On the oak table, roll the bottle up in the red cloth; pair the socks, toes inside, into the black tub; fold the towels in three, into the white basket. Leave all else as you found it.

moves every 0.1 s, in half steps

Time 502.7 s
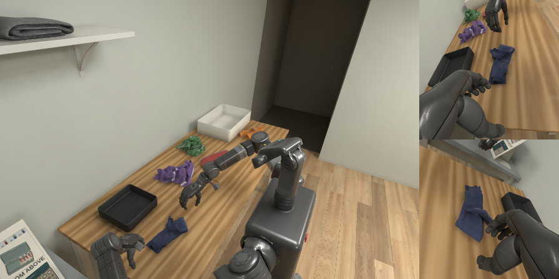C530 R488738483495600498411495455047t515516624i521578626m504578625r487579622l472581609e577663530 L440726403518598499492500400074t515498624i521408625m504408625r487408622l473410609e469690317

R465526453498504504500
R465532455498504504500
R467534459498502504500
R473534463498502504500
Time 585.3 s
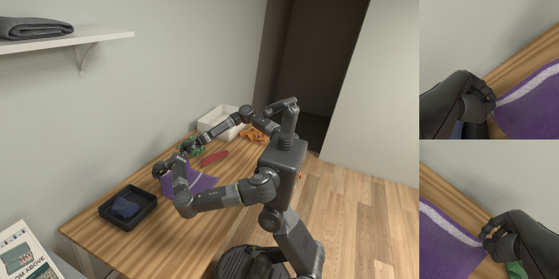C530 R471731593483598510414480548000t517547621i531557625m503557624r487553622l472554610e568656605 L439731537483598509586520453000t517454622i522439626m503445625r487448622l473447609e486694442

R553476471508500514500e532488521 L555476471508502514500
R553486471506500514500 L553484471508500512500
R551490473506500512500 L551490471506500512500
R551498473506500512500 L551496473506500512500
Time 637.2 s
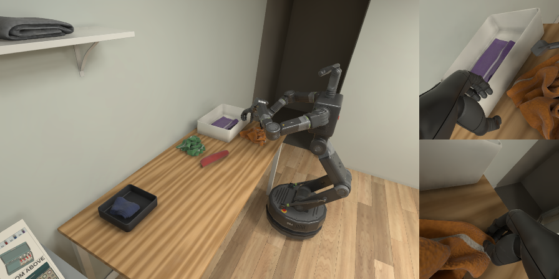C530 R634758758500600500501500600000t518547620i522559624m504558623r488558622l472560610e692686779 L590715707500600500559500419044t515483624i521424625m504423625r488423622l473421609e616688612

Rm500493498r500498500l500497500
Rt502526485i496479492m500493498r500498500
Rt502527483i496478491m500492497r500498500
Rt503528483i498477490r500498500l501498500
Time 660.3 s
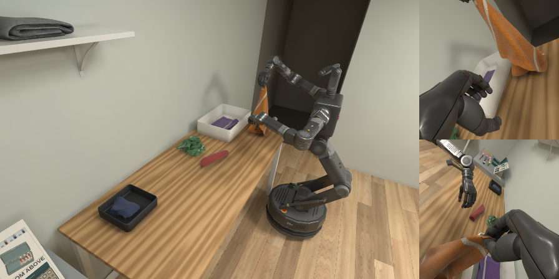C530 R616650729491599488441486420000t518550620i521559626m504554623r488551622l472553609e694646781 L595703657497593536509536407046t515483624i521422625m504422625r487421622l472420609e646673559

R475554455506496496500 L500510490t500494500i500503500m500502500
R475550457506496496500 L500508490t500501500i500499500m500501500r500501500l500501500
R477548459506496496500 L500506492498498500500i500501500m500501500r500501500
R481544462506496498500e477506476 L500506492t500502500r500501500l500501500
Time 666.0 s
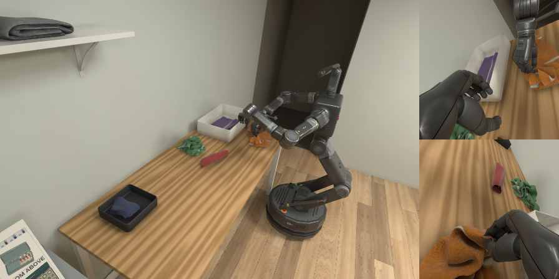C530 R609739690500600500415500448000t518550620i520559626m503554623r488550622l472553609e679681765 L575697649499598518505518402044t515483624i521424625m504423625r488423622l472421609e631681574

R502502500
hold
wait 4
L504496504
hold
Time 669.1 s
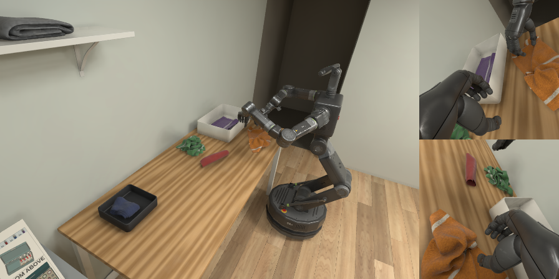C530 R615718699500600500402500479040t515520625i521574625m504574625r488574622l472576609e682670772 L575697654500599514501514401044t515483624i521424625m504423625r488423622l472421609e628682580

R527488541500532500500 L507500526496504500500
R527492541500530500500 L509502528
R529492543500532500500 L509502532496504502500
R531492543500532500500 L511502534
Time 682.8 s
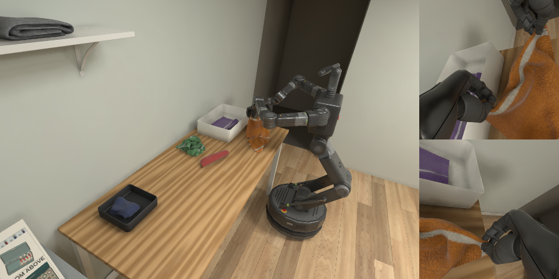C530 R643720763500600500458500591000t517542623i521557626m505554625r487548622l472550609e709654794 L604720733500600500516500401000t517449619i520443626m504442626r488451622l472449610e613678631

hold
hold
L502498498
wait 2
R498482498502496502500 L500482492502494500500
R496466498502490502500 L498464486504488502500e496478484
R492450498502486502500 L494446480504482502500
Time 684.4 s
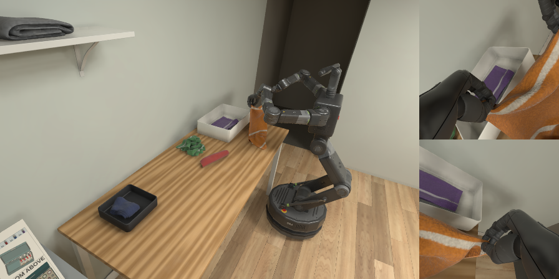C530 R637690763494600507432491573000t518542623i521557627m505553625r487548622l472550609e716641795 L599687722495600508551510415000t517449619i520443626m504442626r488451622l472449610e612663621

R488420500504482506500 L491414476504476504500
R490424500504484506500 L491416476504480504500
R490424500504486506500 L494418478506482504500
R490426500506488506500e512470492 L496420482506484504500
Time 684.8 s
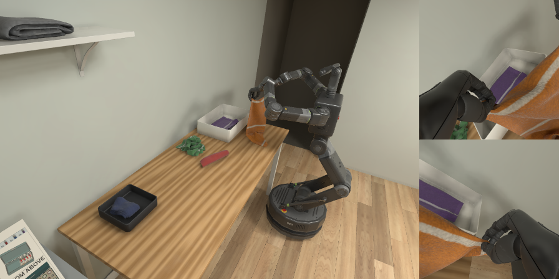C530 R634676764489599509426486565000t518542623i521557627m505553625r487548622l472550609e719637794 L598672718491599511562514423000t517449619i520443626m504442626r488451622l472449610e613655619

R492426498506490506500 L496422484506484504500
R492424498506492506500 L498418486504486506500e508454500
R492422500506494508500 L498418486506488508500
R492420500506494508500 L498416486506488508500
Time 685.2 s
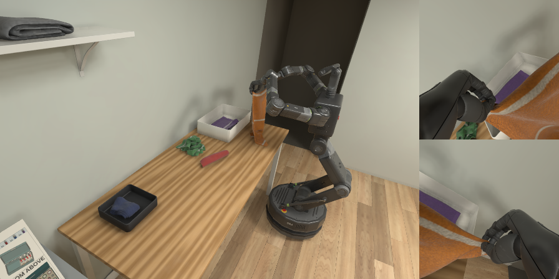C530 R632662764484598512423480561000t518542623i521558627m505553625r487548622l472550609e720631792 L596657716486598514568519429000t517449619i520444626m504442626r488451622l472449610e614647619

R494420500506492508500 L498416486506488508500
R494418498506492508500 L498412486506488508500
R494418500506494510500e508472488 L500414486506488508500
R494416500506494510500e506470486 L500412486508488510500
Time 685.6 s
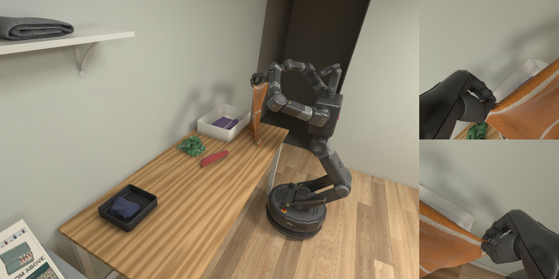C530 R630646764478596515422474556000t518542623i521558627m505553625r487548622l472550609e721627790 L595641713480597517572526436000t517449619i520443626m504442626r488451622l472449610e616640620

R494416500506494510500e506472486 L500412486506488510500
R494416498506494510500e502474484 L498412488506490510500
R494418500506494510500e502476484 L498416488506490510500
R494418500506494512500e502476484 L498416488508490510500
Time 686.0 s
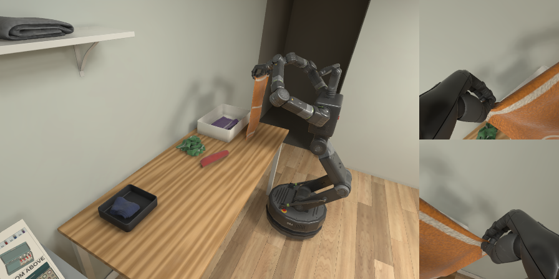C530 R628631764472594518421467552000t518542623i521558627m505553625r487548622l472550609e722621787 L594625711473594520574533442000t517448619i520443626m504442626r488451622l472449610e619632622

R496422500506496510500 L500416488508490510500
R496424500506496510500i498471486 L500418490506490510500
R496424500506496510500 L500422490506490510500
R496428500506496510500 L500426488506492510500
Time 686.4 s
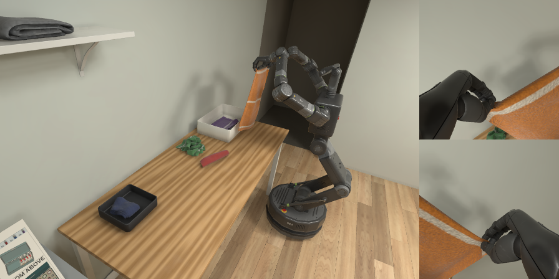C530 R627616764465592521422460548000t519543623i522558627m505553625r487548622l472550609e722617784 L594609710466592522576540449000t517448619i520443626m504442626r488451622l472449610e622625625

R498430500506496510500 L500428488506492510500
R498436500506496510500 L500432490506492508500e522464508
R498438502506496508500 L500436490504492508500
R498444502504498508500 L500440490504494508500
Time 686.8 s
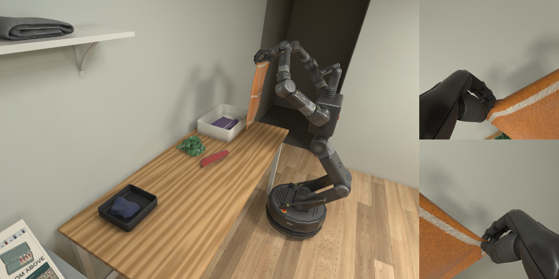C530 R625604765460589523423454544000t519543623i522558627m505553625r487548622l472550609e721614781 L593597708460589523576546454000t518448619i521443626m504444626r488451622l472449610e626618627

R498448502504498508500e500482482 L500446492504494508500
R498454502504498506500 L498450492504494506500t503474483i499527487
R498460502504498504500 L498458492504494506500
R502474502 L500472492
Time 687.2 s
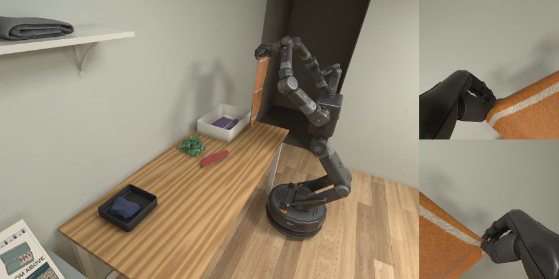C530 R624596765457587524424450542000t519543623i522558627m505553625r487548622l472550609e720611778 L593588708456587524576550458000t518447619i521442626m504446625r488451622l472449610e630614629

Lr500501500
Lm500512494
hold
Lm501511494l500501500
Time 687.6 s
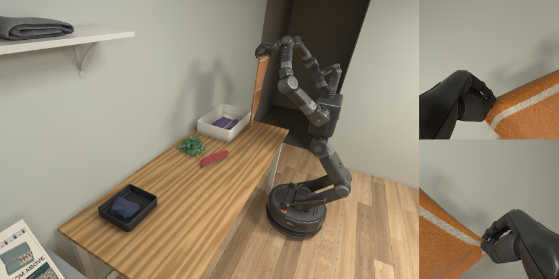C530 R624595765456587524424450542000t519543623i522558627m505553625r487548622l472550609e720610777 L593587708456586524575550458000t517447619i521442626m502449625r488452622l472449610e630613629

Lt503474483i498528487
hold
hold
R502500500 Lm501510494
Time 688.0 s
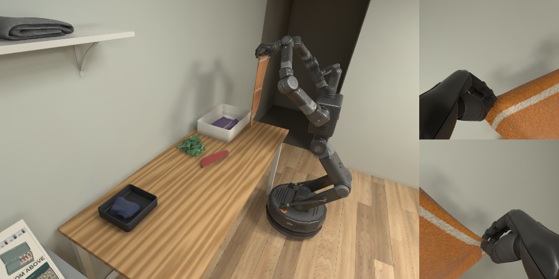C530 R625595765456587524424450542000t519543623i522558627m505553625r487548622l472550609e720610777 L593587707456586524575550458000t518446619i522442627m504448625r488452622l472450610e630613629

hold
hold
Lr500501500
L502500498
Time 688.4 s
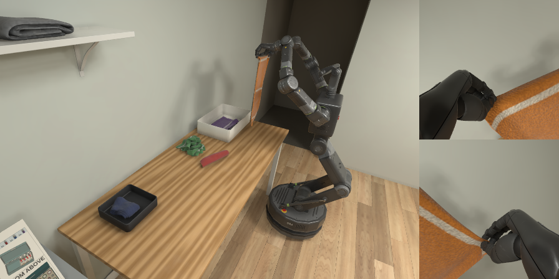C530 R624595765456587524424450542000t519543623i522558627m505553625r487548622l472550609e720610777 L593587707456586524575550458000t518446619i522442627m503448625r488452622l472450610e630613629

hold
hold
hold
hold
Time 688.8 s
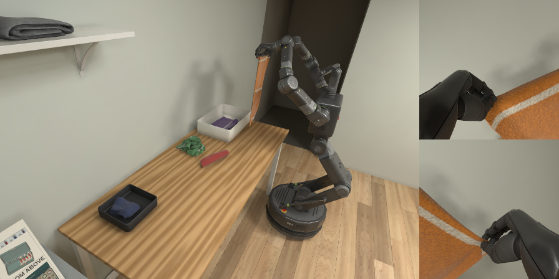C530 R624595765456587524424450542000t519543623i522558627m505553625r487548622l472550609e720610777 L593587708456586524575550458000t518446619i522442627m503448625r488452622l472450610e630613629

hold
hold
B500502500
B501505500
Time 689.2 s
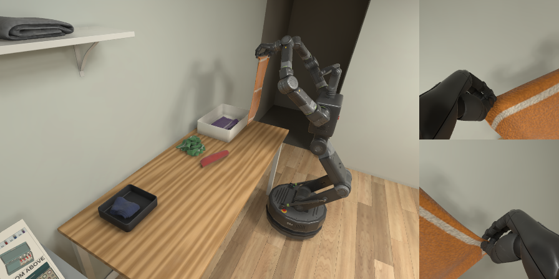C530 R624595765456587524424450542000t519543623i522558627m505553625r487548622l472550609e720610777 L593587708456586524575550458000t518446619i522442627m503448625r488452622l472450610e630613629

B501510500
B502515500
B502521500
B503525500
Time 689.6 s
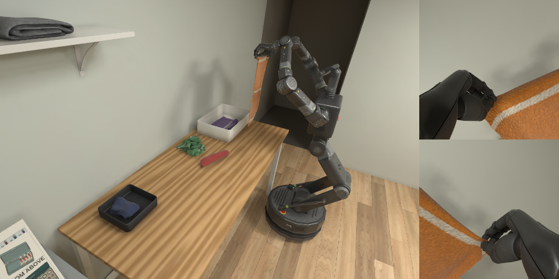C530 R620595759456587524424450542000t519543623i522558627m505553625r487548622l472550609e716610772 L589587702456586524575550458000t518446619i522442627m503448625r488452622l472450610e627613624

B503529500
B504533499
B504538499
B505541499
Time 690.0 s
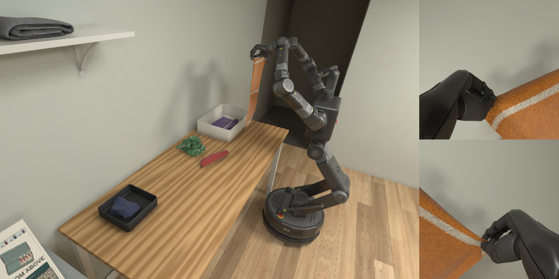C530 R612595748456587524424450542000t519543623i522558627m505553625r487548622l472550609e709610761 L580587690456586524575550458000t518446619i522442627m503448625r488452622l472450610e619613613

B505545500
B506549500
B506553500
B506555499
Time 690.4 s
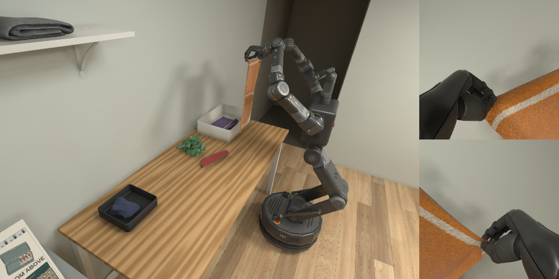C530 R600595730456587524424450542000t519543623i522558627m505553625r487548622l472550609e697610744 L568587673456586524575550458000t518446619i522442627m503448625r488452622l472450610e607613597

B507559499
B507561499
B507564500
B507565500
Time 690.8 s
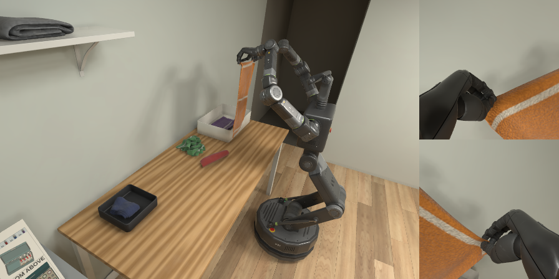C530 R585595709456587524424450542000t519543623i522558627m505553625r487548622l472550609e683610724 L553588652456586524575550458000t518446619i522442627m503448625r488452622l472450610e592613576

B508568500
B508569499
B508571499
B508571499
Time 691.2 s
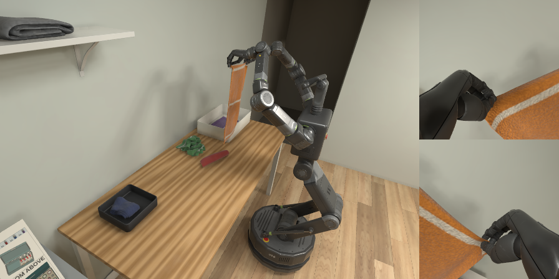C530 R568595685456587524424450542000t519543623i522558627m505553625r487548622l472550609e666610700 L536587628456586524575550457000t518446619i522442627m503448625r488452622l472450610e575613552

B509571499
B509570499
B508572500
B508571500
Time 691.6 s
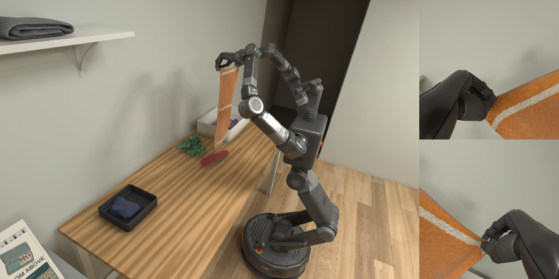C530 R552595664456587525424450542000t519543623i522558627m505553625r487548622l472550609e648610675 L520588607456586525575550457000t518446619i522442627m503448625r488452622l472450610e557613528

B508570499
B508569499
B508568499
B508566500
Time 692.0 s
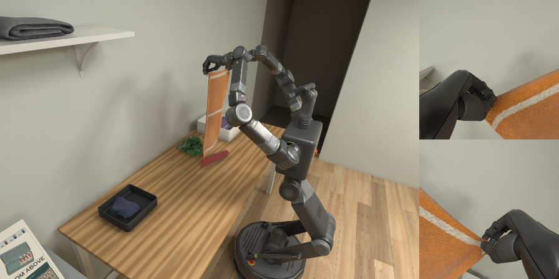C530 R533595637456587525425450543000t519543623i522558627m505553625r487548622l472550609e631610651 L501587580456586525575550457000t518446619i522442627m503448625r488452622l472450610e540613504

B507564500
B507562500
B507560499
B507557499
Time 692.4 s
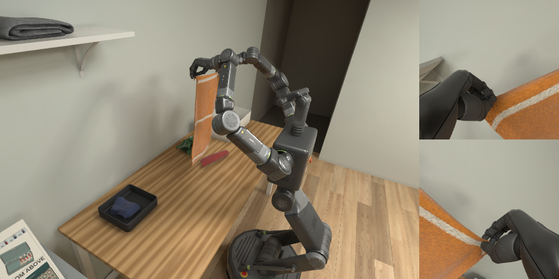C530 R518595616457587525425450543000t519543623i522558627m505553625r487548622l472550609e616610630 L486587559456586525575550457000t518446619i522442627m503448625r488452622l472450610e524613483

B506553499
B506550500
B505547500
B505542499
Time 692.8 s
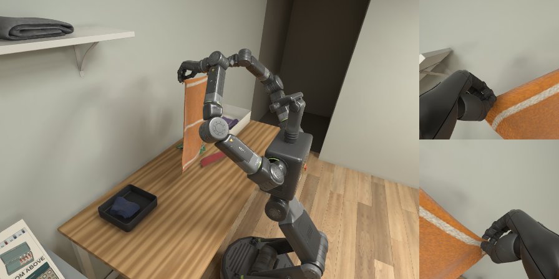C530 R505595599457587525425450543000t519543623i522558627m505553625r487548622l472550609e603610612 L473588542456586525575550457000t518446619i522442627m503448625r488452622l472450610e511613466

B504538499
B504534500
B503530500
B503525500
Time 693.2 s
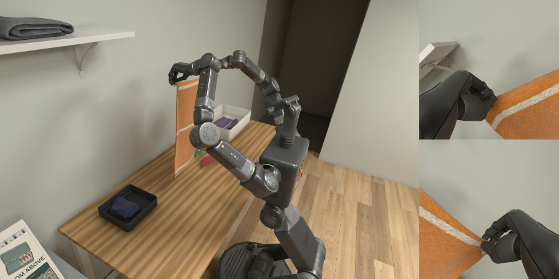C530 R497595588457587525425450543000t519543623i522558627m505553625r487548622l472550609e594610600 L465588531456586525575550457000t518446619i522442627m503448625r488452622l472450610e503613454

B502521500
B502517500
B502512500
B501507500
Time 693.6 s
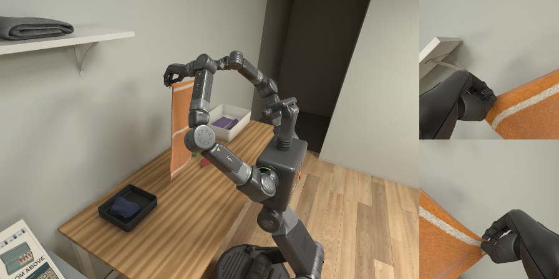C530 R494595583457587525425450543000t519543623i522558627m505553625r487548622l472550609e590610594 L461587526456586525575550457000t518446619i522442627m503448625r488452622l472450610e498613448

hold
hold
hold
hold
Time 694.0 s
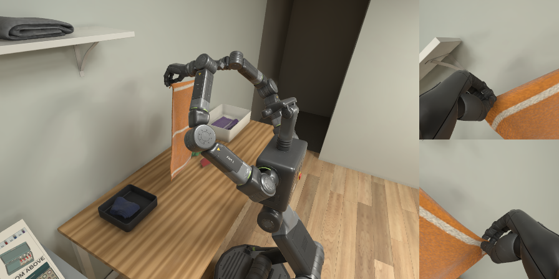C530 R494595583456587525425450543000t519543623i522558627m505553625r487548622l472550609e590610594 L462587526456586525575550457000t518446619i522442627m503448625r488452622l472450610e498613447

hold
hold
R502498496500500500500 L502498496
hold
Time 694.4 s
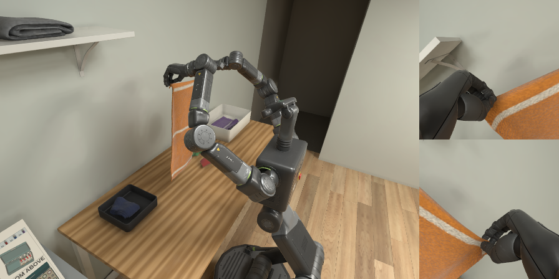C530 R494595582456587525425450543000t519543623i522558627m505553625r487548622l472550609e590610594 L461587526456586525575550457000t518446619i522442627m503448625r488452622l472450610e498613447

hold
hold
hold
hold
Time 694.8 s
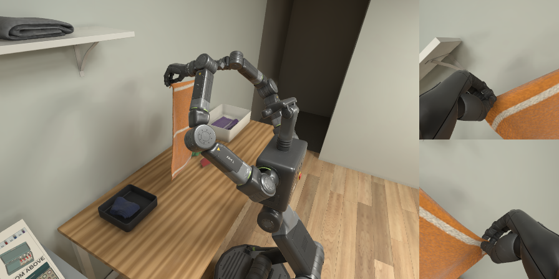C530 R494595583456587525425450543000t519543623i522558627m505553625r487548622l472550609e590610594 L462587526456586525575550457000t518446619i522442627m503448625r488452622l472450610e498613447

R502498500
hold
hold
hold
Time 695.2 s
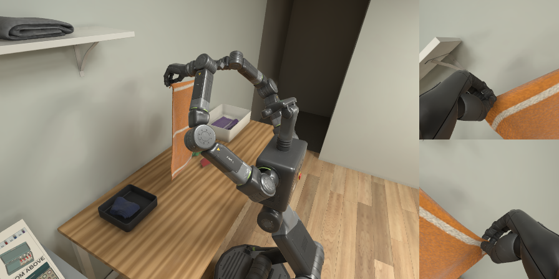C530 R494595583456587525425450543000t519543623i522558627m505553625r487548622l472550609e590610594 L462587526456586525575550457000t518446619i522442627m503448625r488452622l472450610e498613447

hold
hold
hold
hold
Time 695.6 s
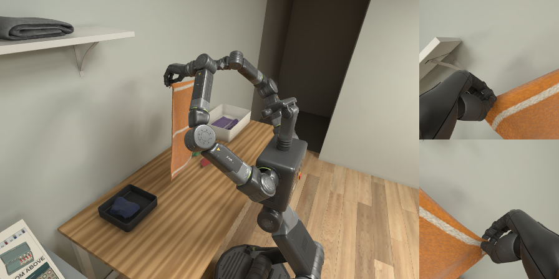C530 R494595583456587525425450543000t519543623i522558627m505553625r487548622l472550609e590610594 L461587526456586525575550457000t518446619i522442627m503448625r488452622l472450610e498613447

hold
hold
hold
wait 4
R500500500 L500500500
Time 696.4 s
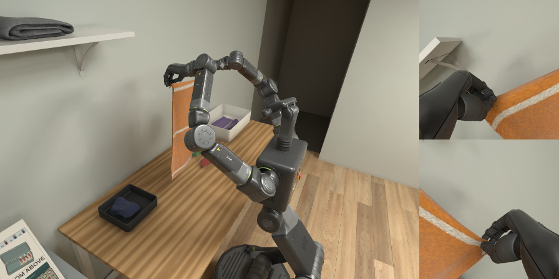C530 R494595583456587525425450543000t519543623i522558627m505553625r487548622l472550609e590610594 L461587526456586525575550457000t518446619i522442627m503448625r488452622l472450610e498613447

R496504502 L496504500500500502500
R488510506502500502500 L488508504
R482514510 L480514506502500502500
R474518515502500504500 L472520511502500502500
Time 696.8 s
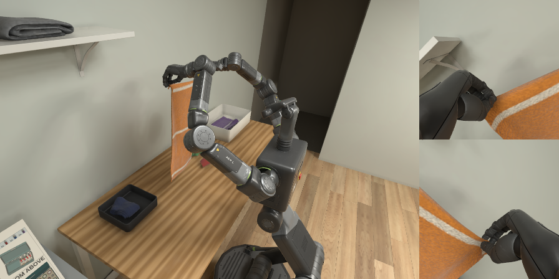C530 R492597584456586525425449542000t519543623i522558627m505553625r487548622l472550609e589611594 L459589527456586525574551457000t518446619i522442627m503448625r488452622l472450610e497615447

R468522517502500504500 L466522513502498504500
R462528521502500504500 L462526515502498504500
R461528523502500504500 L458528517502498504500
R459532525502500504500 L454532517502500504500
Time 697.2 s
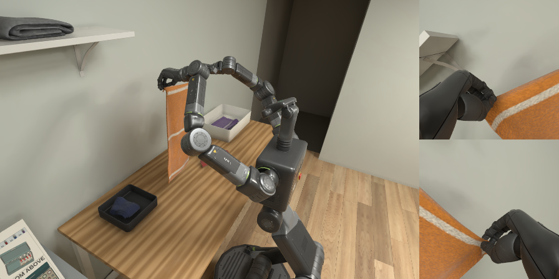C530 R484602588454585526426447542000t519543623i522558627m505553625r487548622l472550609e585615596 L452594531454585526574553458000t518446619i522442627m503448625r488452622l472450610e494619448

R455532525502500506500 L450534519502500506500
R453536527504500506500e482520506 L450536519504500506500
R451536527504500506500 L448536519504498506500
R453536527504500506500 L448536519504498506500
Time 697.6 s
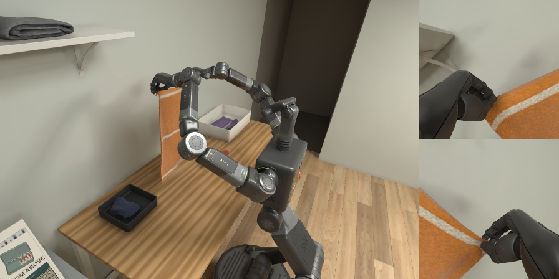C530 R475609593451583528428444540000t519543623i522558627m505554625r487548622l472550609e582619597 L443601535451583528572556459000t518446619i522442627m503448625r488452622l472450610e491624450

R455536527502500506500 L450534519e490522506
R457534527502500506500 L452534519502498506500
R459532527 L454532517
R463528525504500504500 L460528515502498504500
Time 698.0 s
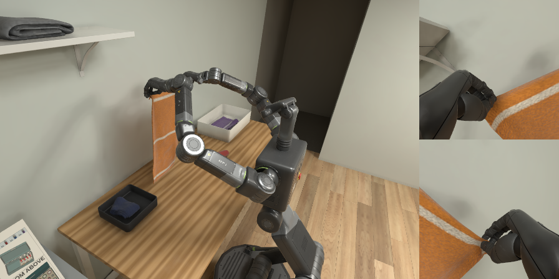C530 R466615597448581528429441539000t519543623i522558627m505554625r487548622l472550609e577623597 L433608540448581528570559460000t518446619i522442627m503448625r488452622l472450610e489628452

R465526523504500504500 L462524513502500504500
R470522519 L468522511502500504500
R478518514502502504500 L472518507502498504500
R486512512 L480512502
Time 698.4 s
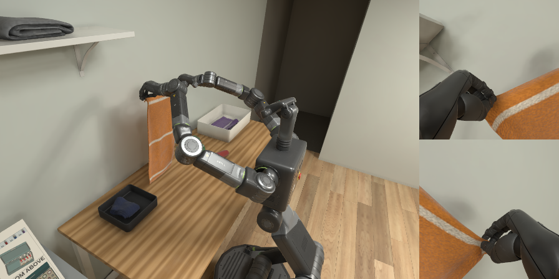C530 R459620601447579529430439538000t519543623i522558627m505553625r487548622l472550609e573627597 L427613543447579529569561461000t518446619i522442627m503448625r488452622l472450610e487631454

R492506510 L488506500502498502500
hold
R502500504
hold
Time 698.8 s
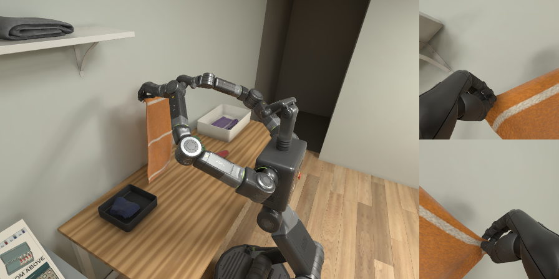C530 R457621602446579530431438538000t519543623i522559627m505553625r487548622l472550609e572628597 L425614543446579530569562462000t518446619i522442627m503449625r488452622l472450610e487632454

R504498502500500500500
R504498504
R504498504
hold
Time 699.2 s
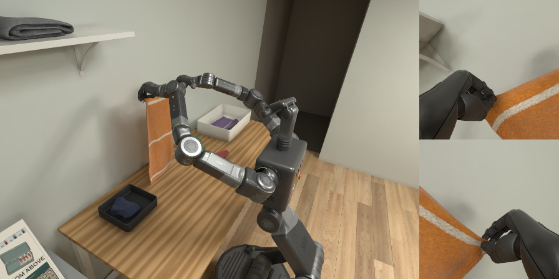C530 R457621602446579529431438538000t519543623i522559627m505553625r487548622l472550609e572628597 L425614543446579530569562462000t518446619i522442627m503449625r488452622l472450610e487632454

hold
hold
hold
hold
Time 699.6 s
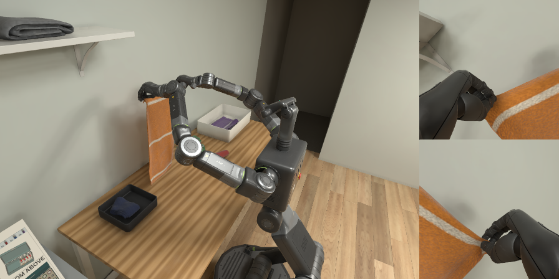C530 R457621602446579529431438538000t519543623i522559627m505553625r487548622l472550609e572628597 L425614543446579530569562462000t518446619i522442627m503449625r488452622l472450610e487632454

hold
hold
hold
hold
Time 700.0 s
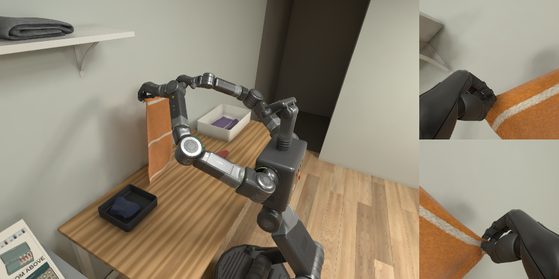C530 R457621602446579529431438538000t519543623i522559627m505553625r487548622l472550609e572628597 L425614543446579530569562462000t518446619i522442627m503449625r488452622l472450610e487632454

hold
hold
hold
hold
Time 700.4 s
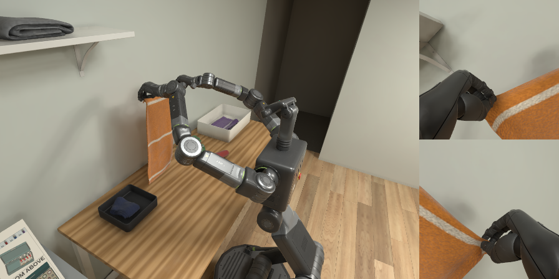C530 R457621602446579529431438538000t519543623i522559627m505553625r487548622l472550609e572628597 L425614543446579530569562462000t518446619i522442627m503449625r488452622l472450610e487632454

hold
hold
hold
hold
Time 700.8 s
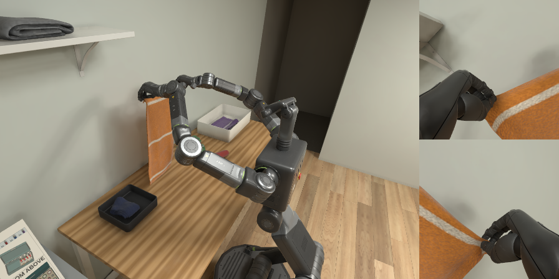C530 R457621602446579529431438538000t519543623i522559627m505553625r487548622l472550609e572628597 L425614543446579530569562462000t518446619i522442627m503449625r488452622l472450610e487632454

hold
hold
hold
hold
